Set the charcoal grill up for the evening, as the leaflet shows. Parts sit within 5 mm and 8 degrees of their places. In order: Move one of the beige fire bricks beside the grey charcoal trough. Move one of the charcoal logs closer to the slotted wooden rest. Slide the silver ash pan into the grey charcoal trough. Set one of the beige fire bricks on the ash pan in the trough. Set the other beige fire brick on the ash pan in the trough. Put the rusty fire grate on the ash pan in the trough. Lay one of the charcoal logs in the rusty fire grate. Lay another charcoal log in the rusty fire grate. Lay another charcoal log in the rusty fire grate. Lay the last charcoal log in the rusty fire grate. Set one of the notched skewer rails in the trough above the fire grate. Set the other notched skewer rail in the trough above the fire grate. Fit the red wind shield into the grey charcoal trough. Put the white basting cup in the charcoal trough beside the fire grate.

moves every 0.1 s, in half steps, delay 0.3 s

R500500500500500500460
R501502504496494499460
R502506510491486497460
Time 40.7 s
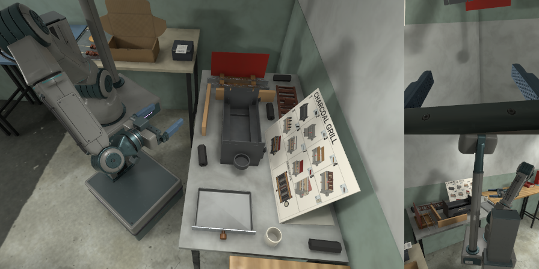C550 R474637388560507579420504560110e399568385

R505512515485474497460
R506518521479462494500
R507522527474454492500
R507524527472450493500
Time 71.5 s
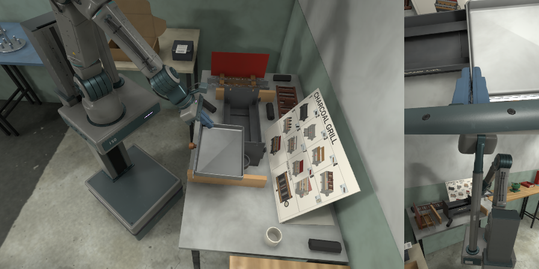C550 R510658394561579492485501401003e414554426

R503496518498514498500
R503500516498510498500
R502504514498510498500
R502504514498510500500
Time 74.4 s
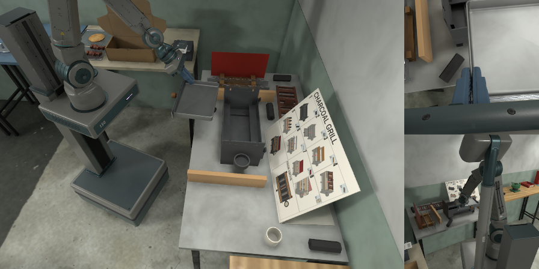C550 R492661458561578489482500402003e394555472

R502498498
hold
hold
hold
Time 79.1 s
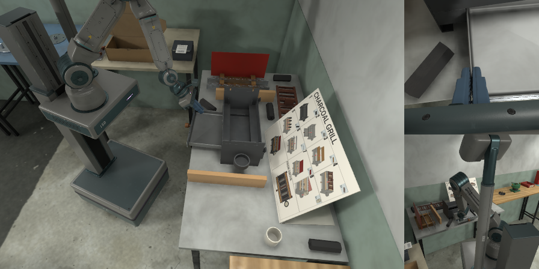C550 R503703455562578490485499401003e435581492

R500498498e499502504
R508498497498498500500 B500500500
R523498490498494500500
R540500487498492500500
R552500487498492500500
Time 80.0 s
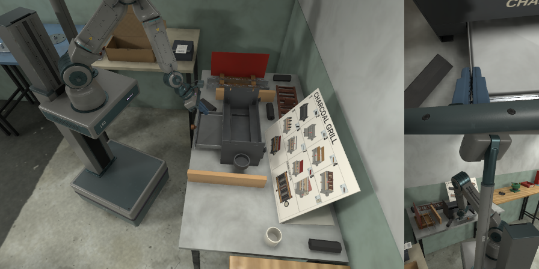C550 R510703453562578493490499401003e439582486

R528500497
R520502499
R514504498500500500513
hold
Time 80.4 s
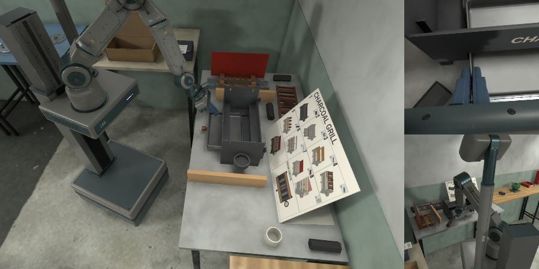C550 R521703451562578493490499400003e443584481

hold
hold
hold
hold
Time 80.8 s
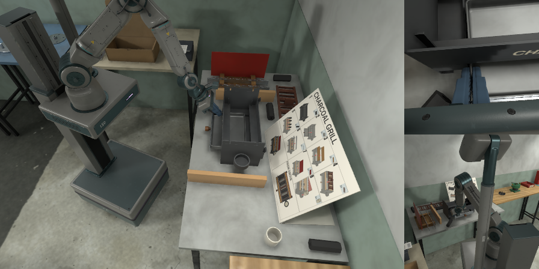C550 R524703451562578494490500400003e444585479

R492494501
R480478503e479478506
R466458504e462460501
R458444503e448448495
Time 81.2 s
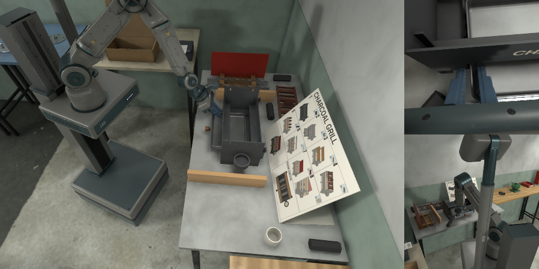C550 R524703451562578493491499400016e444585480

R450452493e450452491
R441474474e463466488
R445508455e494490487
R466538445e529520489
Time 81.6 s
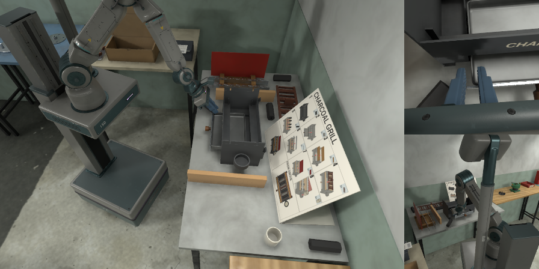C550 R518696452562578493491499400016e437579480

R487554449e547538492
R501550461e547542492
R512534476e535532492
R522516488e521518492
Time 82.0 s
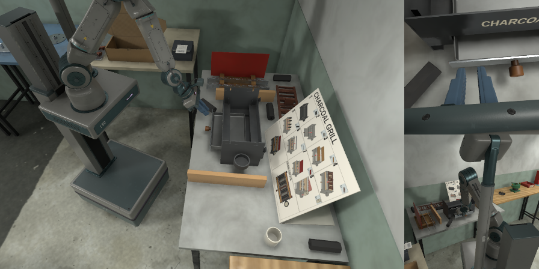C550 R508696444562578493491499400016e435576477

R536504496e512510490
R546500498e512510486
R550500495e513512483
R546500496e513510483
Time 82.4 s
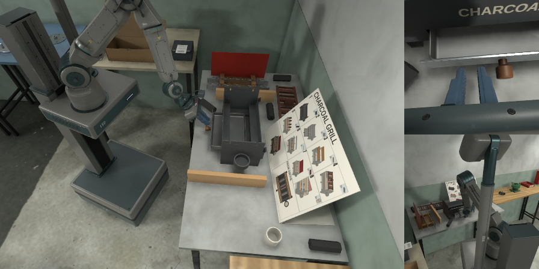C550 R510704438562578493491499400016e443583476

R536500496e510508486
R524500498e506506491
R512500498e503504495
R506498501e502500498
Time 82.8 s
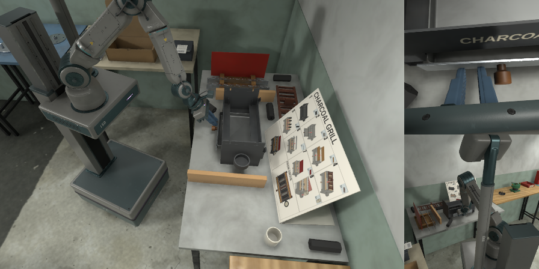C550 R519704438562578493490499400016e445585472

Re502500500
hold
hold
R484490501
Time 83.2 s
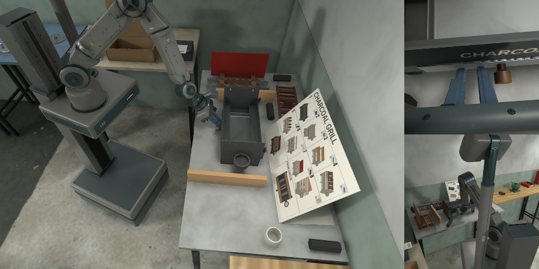C550 R522704437562578493490499400016e446585471

R467476508500500500524
R467450532501500504500
R480432562501500508500
R487438598502500514500
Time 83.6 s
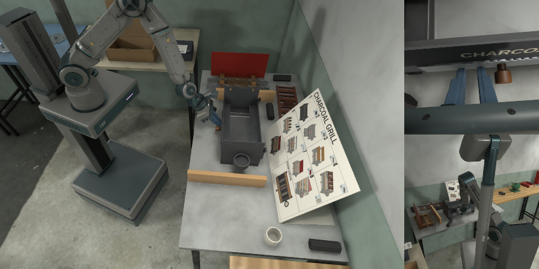C550 R522703437562578493490499400016e446585471

R485458620503500516500
R487472632501500518500
R493478633501500518500
R518482627503500516500e512506476
